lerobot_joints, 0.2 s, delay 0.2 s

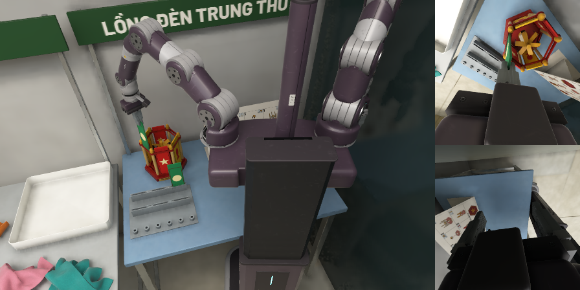R joints 32 12 19 138 1 12 35, 260 -310 379, 0 0 -100, -93 -38 0, 94. L joints 55 50 4 92 0 35 -10, 321 556 331, -1 -1 -100, 70 -71 0, 3. Torso joints 964. Base. Camera -679 137 1140, 72 6 -69, 4 -100 -5
{"right_j1.pos": 31.6, "right_j2.pos": 12.2, "right_j3.pos": 18.6, "right_j4.pos": 137.5, "right_j5.pos": 0.7, "right_j6.pos": 11.7, "right_j7.pos": 35.5, "right_grip.pos": 100, "left_j1.pos": 54.6, "left_j2.pos": 49.5, "left_j3.pos": 3.7, "left_j4.pos": 92.0, "left_j5.pos": -0.2, "left_j6.pos": 35.2, "left_j7.pos": -9.8, "left_grip.pos": 3, "t1.pos": 963.5, "forward.pos": 0.0, "left.pos": 0.0, "turn_left.pos": 0.0}

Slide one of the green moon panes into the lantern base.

{"right_j1.pos": 31.6, "right_j2.pos": 12.2, "right_j3.pos": 18.6, "right_j4.pos": 137.5, "right_j5.pos": 0.7, "right_j6.pos": 11.6, "right_j7.pos": 35.4, "right_grip.pos": 100, "left_j1.pos": 54.7, "left_j2.pos": 60.2, "left_j3.pos": 7.1, "left_j4.pos": 86.0, "left_j5.pos": -0.2, "left_j6.pos": 27.0, "left_j7.pos": -9.8, "left_grip.pos": 0, "t1.pos": 963.6, "forward.pos": 0.0, "left.pos": -0.1, "turn_left.pos": 0.0}
